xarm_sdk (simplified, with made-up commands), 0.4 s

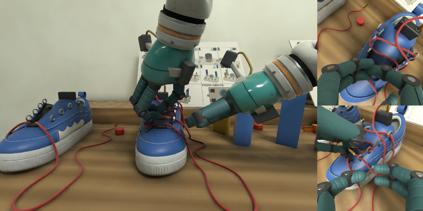R 465 -69 73, 48 69 -55, 79 -61 -8, 12, tips 0 -15 129, 12 14 130, -12 14 130. L 467 5 91, 53 20 -82, 56 -81 16, 0, tips 0 4 129, 12 -2 131, -12 -7 130. Base. Head 0 10. Camera 187 0 157, 98 0 -17, 0 -100 0
right.set_servo_cartesian([464.7, -69.3, 72.7, -172.2, -56.4, 45.8])
right.set_gripper_position(80)
right.move_thumb(0.0, -15.0, 129.5)
right.move_index(11.5, 13.8, 130.4)
right.move_middle(-11.5, 14.3, 130.4)
left.set_servo_cartesian([467.2, 5.4, 90.8, 168.7, -33.1, 41.0])
left.set_gripper_position(0)
left.move_thumb(0.0, 4.5, 129.1)
left.move_index(11.5, -2.1, 131.2)
left.move_middle(-11.5, -7.0, 130.4)
base.move(0.0, 0.0, 0.0)
head.move(0.0, 10.0)

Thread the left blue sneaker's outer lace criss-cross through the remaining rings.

right.set_servo_cartesian([463.7, -66.4, 76.5, -174.6, -54.9, 47.8])
right.set_gripper_position(81)
right.move_thumb(0.0, -15.1, 129.5)
right.move_index(11.5, 14.6, 130.4)
right.move_middle(-11.5, 14.4, 130.3)
left.set_servo_cartesian([467.1, 15.2, 92.5, 168.5, -31.0, 41.2])
left.move_thumb(0.0, 1.2, 127.2)
left.move_index(11.5, 1.6, 129.0)
left.move_middle(-11.5, -5.2, 129.1)
base.move(0.1, -0.1, 0.0)
head.move(0.1, 10.0)
